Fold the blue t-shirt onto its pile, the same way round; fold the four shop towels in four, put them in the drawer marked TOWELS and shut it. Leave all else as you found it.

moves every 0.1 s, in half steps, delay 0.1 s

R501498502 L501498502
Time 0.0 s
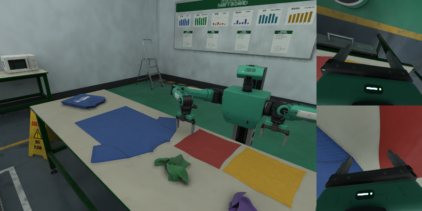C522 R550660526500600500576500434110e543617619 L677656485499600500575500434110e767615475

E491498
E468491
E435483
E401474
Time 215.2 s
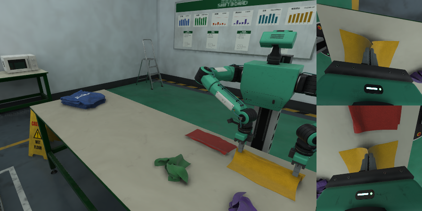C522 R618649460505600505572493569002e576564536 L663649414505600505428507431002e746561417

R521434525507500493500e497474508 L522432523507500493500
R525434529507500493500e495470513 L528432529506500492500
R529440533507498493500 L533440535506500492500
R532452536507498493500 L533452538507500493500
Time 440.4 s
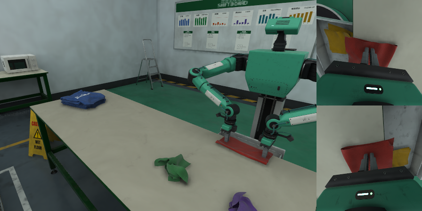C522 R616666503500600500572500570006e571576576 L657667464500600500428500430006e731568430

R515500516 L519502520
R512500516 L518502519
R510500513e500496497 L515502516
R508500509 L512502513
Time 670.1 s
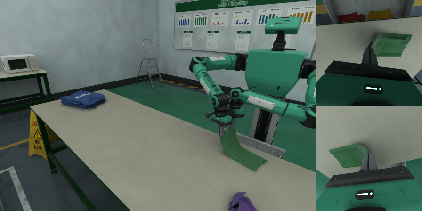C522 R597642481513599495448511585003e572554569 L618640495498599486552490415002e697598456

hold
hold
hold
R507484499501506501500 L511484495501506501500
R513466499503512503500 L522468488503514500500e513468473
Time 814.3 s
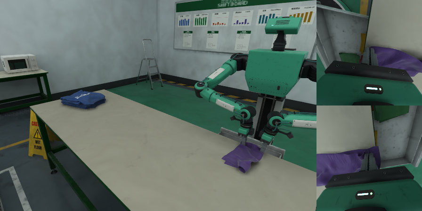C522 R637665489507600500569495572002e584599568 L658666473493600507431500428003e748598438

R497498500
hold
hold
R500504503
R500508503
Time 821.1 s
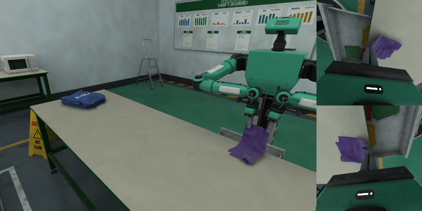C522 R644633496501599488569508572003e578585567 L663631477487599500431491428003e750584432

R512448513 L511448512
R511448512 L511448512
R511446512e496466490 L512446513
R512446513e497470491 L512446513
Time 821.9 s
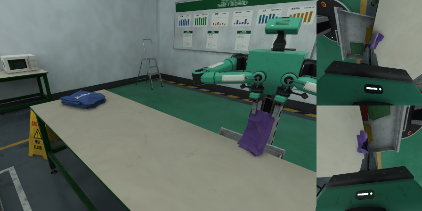C522 R649613501501599489569507572003e577574563 L668611482489599501431493428003e748575430

R526462528504500496500 L526462528504500496500
R529482533506500494500 L530480532506500494500
R530508535509500492500 L532508533509500492500
R532528533509500492500 L529528533510500490500
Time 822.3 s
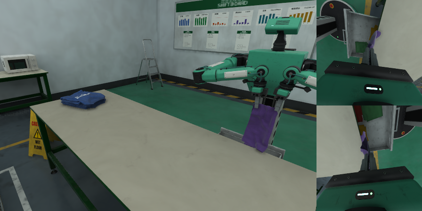C522 R655609507506600494569501572003e578574562 L674607488493600506431499428003e749573430

R529538530509500492500 L527538532509500492500
R525540529507500493500 L525540529506500492500
R523542527507500493500 L525542526506500492500
R521542525506500494500 L521542525506500494500
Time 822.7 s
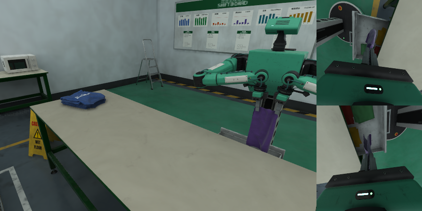C522 R661618512511599499569493572003e579581563 L680616494499599511431507428003e750579431

R518540522504500493500 L516540520504500496500
R514534517503500494500 L515534516504500496500
R508526512503500497500 L510526513504500496500
R507516507 L505516509
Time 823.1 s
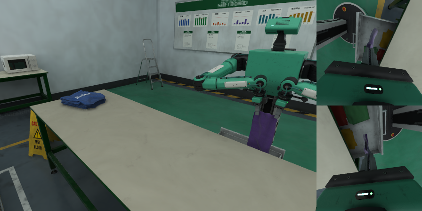C522 R664625516514599502569488571003e580586565 L683623497502599515431512428003e752583432

R504506504
hold
hold
hold
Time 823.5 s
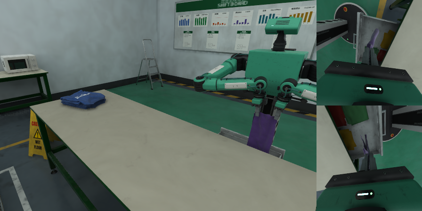C522 R664626516514599503569488571003e580587565 L683624497502599515431512428003e752584432

hold
R499498501
hold
hold
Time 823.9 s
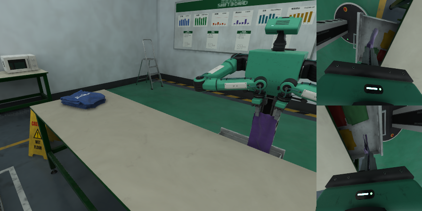C522 R664626516514599503569488571003e580587565 L683624497502599515431512428003e752584432

R500498503
hold
hold
hold
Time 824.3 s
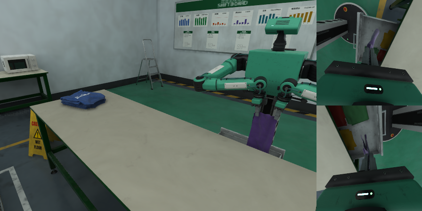C522 R664626516514599503569488571003e580587565 L683624497502599515431512428003e752584432

hold
hold
hold
hold
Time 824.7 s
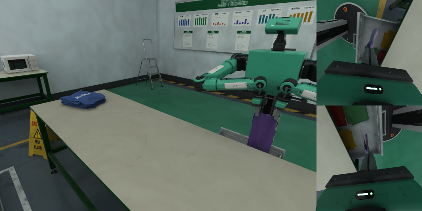C522 R664626516514599503569488571003e580587565 L683624497502599515431512428003e752584432

hold
hold
hold
hold
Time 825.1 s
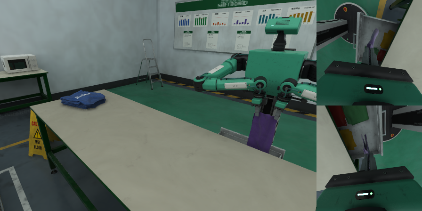C522 R664626516514599503569488571003e580587565 L683624497502599515431512428003e752584432

hold
hold
hold
hold
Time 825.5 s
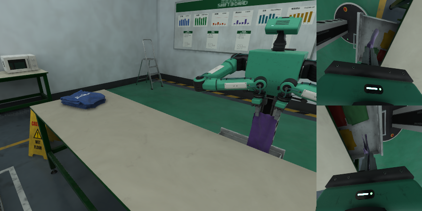C522 R664626516514599503569488571003e580587565 L683624497502599515431512428003e752584432

hold
hold
R508502514503500497500 L508502514503500497500
R518506527507500493500 L519508529506500494500
R530516540512500489500 L530518540512500489500e503512503
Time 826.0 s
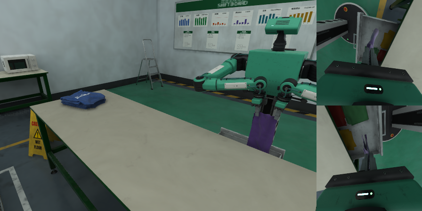C522 R665627517516599504569486571003e580588566 L684625499503599516431514429003e752585433

R538526546516500485500 L540526545516500485500
R544532549517500483500 L544532546517500483500
R544532546517500483500 L544532546516500485500
R540532542513500485500 L540532542515500486500
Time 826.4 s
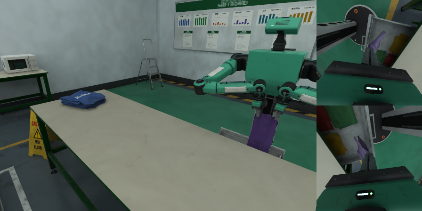C522 R674634528527595517566469568003e582597568 L693632509514595528434530431003e755590434

R532532536509500489500 L532530536512500489500
R523528527506500494500 L522528526
R514524517 L514526517
R504520504499500501500 L504520507
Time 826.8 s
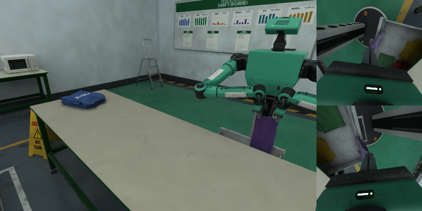C522 R679640533532592521564462567003e584603571 L698638515519592533436537433003e757595436

R493518496496500504500 L493518496497500503500
R478520480490500510500 L477520478490500510500
R463526464483500517500 L463524464483500517500
R453532454477500522500 L453532454477500522500
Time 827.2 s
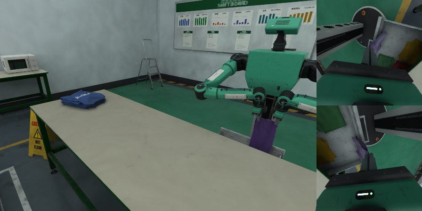C522 R676644530527595516566469568003e584602571 L695642511515595529434531432003e757595437

R450538451474500525500 L450538451472500526500
R452542452472500526500 L450542453471500528500
R454546455471498528500 L452546455471500528500
R457550458471500528500 L457550458472500526500
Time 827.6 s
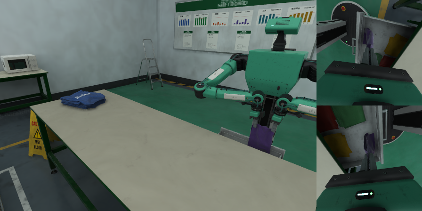C522 R665654518507600495569498572003e583601571 L684652499495600507430501428003e758597438

R460552461472500526500 L460552461474498528500
R463554464474500525500 L463554464474498528500
R465554467475500523500e507510499 L465554467474500525500
R470552471477500522500 L468552469477500522500
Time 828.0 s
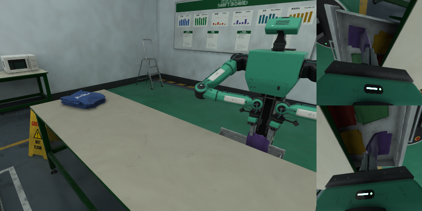C522 R657664510491597479568522570003e584603571 L677663492479597491432479430003e760602440

R471552472477500519500 L470552471478500521500
R472552474477500519500 L472552474480500522500
R474548475478500521500 L474550475480498522500e504526516
R478544480480498519500 L477546478480498519500e500524514
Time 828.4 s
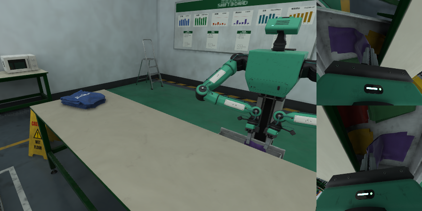C522 R651676504477590463563543565003e587607571 L670674485464590476437458435003e761608444

R481540483483500517500 L479540481481500518500
R483532485485500514500 L483532485484500515500
R489524488488500511500 L489526491488500511500
R493518493493500507500 L492518494493500507500
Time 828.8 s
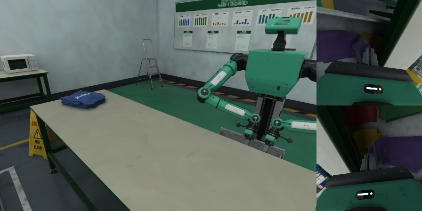C522 R647685499466581453556558559003e590611571 L666683481454581465443442441003e761613447

R494512497496500504500 L494512497496500504500
R497506500 L496504498497500503500
L500500500
hold
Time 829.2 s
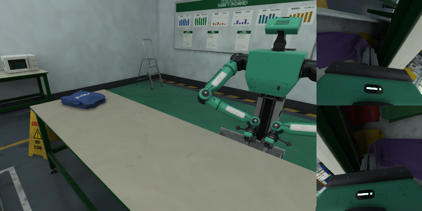C522 R646687499465580451555560558003e591613571 L665685480452580463444440442003e761614448

hold
hold
R506500506 L504500507
R511502512501500499500e500500497 L511504514501500499500
R516506520503500497500e501502499 L519506520504500496500
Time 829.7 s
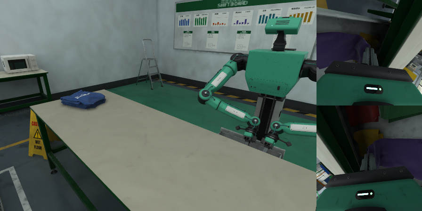C522 R648687500465580452556559558003e591613571 L667686482453580464444441442003e762614448

R521508525506500494500 L523508525506500494500
R526510528509500492500 L526510528507500493500
R525508526510500490500 L528512529510500490500
R525508526510500490500 L528512529512500489500
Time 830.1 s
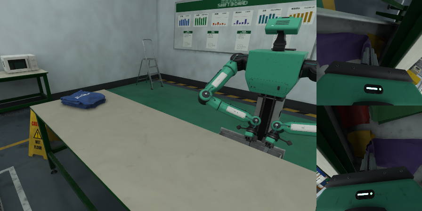C522 R652689505470585456559553561003e592614572 L672688487457585468441447439003e763615449

R526510528512500489500 L528512529512500489500
R526512528513500488500 L528512529513500488500e497496497
R525512526513500485500 L529514530515500486500
R525512526513500485500 L528514529515500486500
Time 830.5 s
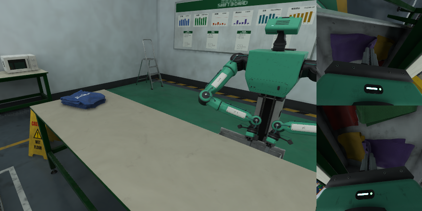C522 R658692510478591464563541566003e592616574 L677691493465591477437459434003e764615449

R525514526516500485500e501502501 L528516529513500485500
R526518525516500485500e503502500 L526518528515500483500
R525520523515500486500 L526520528516500485500
R525520526515500486500 L525520526515500486500
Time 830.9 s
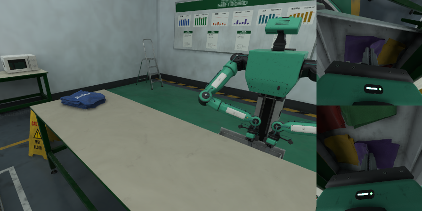C522 R663696515488596475567527570003e593617574 L683695498475596487433473430003e764615449

R523520525515500486500 L528520526515500486500
R522522523513500488500 L525522526513500488500
R521522522513500488500 L522524523513500488500
R519522520512500486500 L518522522513500488500
